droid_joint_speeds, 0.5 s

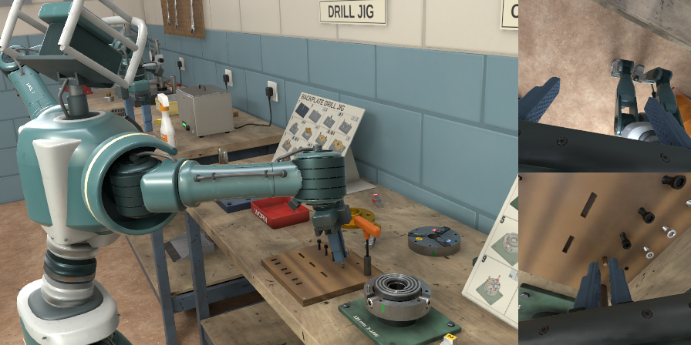R joints 94 45 -108 101 -102 79 114, 489 -242 49, 13 -17 -98, 82 57 1, 13. L joints 16 122 13 127 -47 93 -142, 269 318 311, 0 0 -100, 0 -100 0, 110. Torso joints 398. Base. Camera -267 -1118 628, 51 80 -31, 83 -55 -7

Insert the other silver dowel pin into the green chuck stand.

[-0.04, -0.02, 0.00, -0.04, 0.00, -0.02, 0.00, 0.86, 0.00, 0.00, 0.00, 0.00, 0.00, 0.00, 0.00, 0.00, 0.000, 0.000, 0.000, 0.000]
